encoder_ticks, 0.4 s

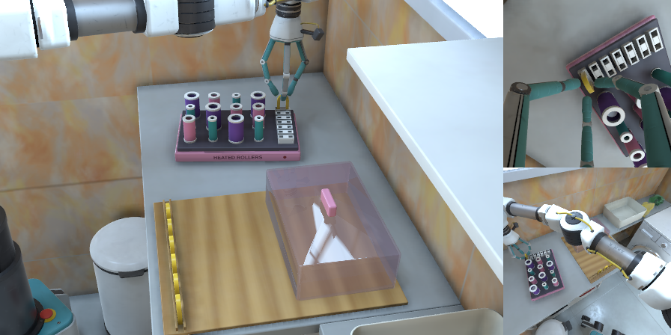R joints 88 26 -96 29 -86 88 18, 723 -295 919, -7 -3 -100, -97 24 6, 24, tips 0 -18 199, 16 10 200, -16 9 200. Torso joints 382. Base. Camera -328 -1226 1678, 58 57 -58, 71 -71 0
3054,2340,950,2382,1069,3046,2247,24,0,-18,199,16,10,200,-16,9,200,382,0,0,2048

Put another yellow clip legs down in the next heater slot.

3098,2520,940,2704,1068,3056,2526,24,0,-18,199,17,10,200,-16,9,200,385,0,0,2048
